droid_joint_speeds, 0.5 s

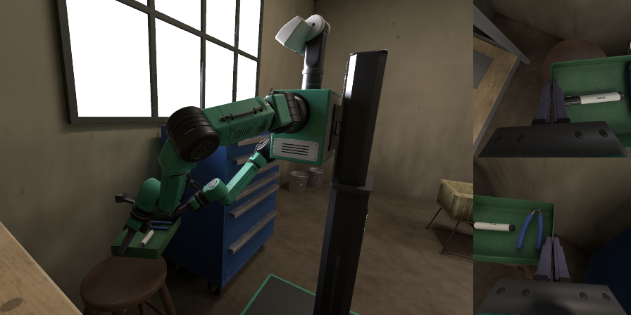R joints 50 -8 -116 46 -15 -33 -70, 524 182 626, 71 40 -58, 49 -87 0, 3. L joints 69 71 -121 94 30 -36 -82, 474 426 622, 41 23 -88, 49 -87 0, 3. Torso joints 648. Camera -155 760 1071, 53 -82 -21, -84 -55 4

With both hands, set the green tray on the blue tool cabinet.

[0.00, 0.00, -0.01, 0.00, 0.00, 0.00, 0.00, 0.99, 0.01, 0.00, -0.01, 0.01, 0.00, 0.00, 0.00, 1.00, 0.086]
